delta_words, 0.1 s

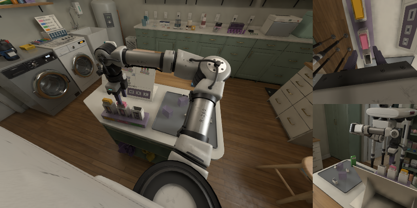R -178 382 389, 0 100 0, 19 0 98, 46. Base. Camera 564, 0 74 68, 100 0 0

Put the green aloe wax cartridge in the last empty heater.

R right 53 up 12 near 15 ccw 9
